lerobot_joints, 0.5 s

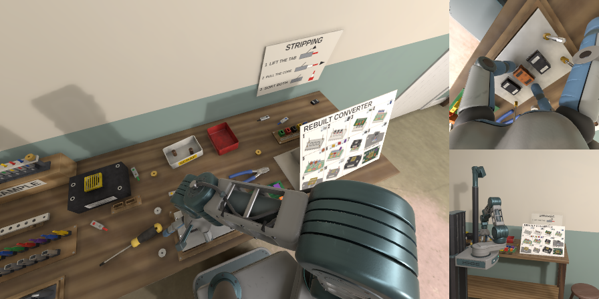R joints -43 -90 19 115 0 46 43, -61 368 49, 0 0 -100, -2 100 0, 52, tips 0 -35 157, 124 0 138, 0 35 157, -124 0 138. Torso joints 578. Base. Head 70 58. Camera -36 228 696, 18 50 -85, 94 -34 0
{"j1.pos": -43.5, "j2.pos": -90.1, "j3.pos": 19.4, "j4.pos": 115.0, "j5.pos": -0.1, "j6.pos": 45.8, "j7.pos": 42.5, "grip.pos": 32, "thumb_x.pos": 0.0, "thumb_y.pos": -35.5, "thumb_z.pos": 157.4, "index_x.pos": 124.4, "index_y.pos": 0.0, "index_z.pos": 137.6, "middle_x.pos": 0.0, "middle_y.pos": 35.0, "middle_z.pos": 157.5, "ring_x.pos": -123.8, "ring_y.pos": 0.0, "ring_z.pos": 138.0, "t1.pos": 578.5, "forward.pos": 0.0, "left.pos": 0.0, "turn_left.pos": 0.0, "pan.pos": 69.9, "tilt.pos": 58.0}

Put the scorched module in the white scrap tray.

{"j1.pos": -43.3, "j2.pos": -90.3, "j3.pos": 19.8, "j4.pos": 115.3, "j5.pos": -0.1, "j6.pos": 44.9, "j7.pos": 42.5, "grip.pos": 32, "thumb_x.pos": 0.0, "thumb_y.pos": -35.3, "thumb_z.pos": 157.9, "index_x.pos": 124.5, "index_y.pos": 0.0, "index_z.pos": 137.6, "middle_x.pos": 0.0, "middle_y.pos": 36.0, "middle_z.pos": 157.6, "ring_x.pos": -123.6, "ring_y.pos": 0.0, "ring_z.pos": 137.9, "t1.pos": 578.5, "forward.pos": 0.0, "left.pos": 0.0, "turn_left.pos": 0.0, "pan.pos": 69.8, "tilt.pos": 58.0}
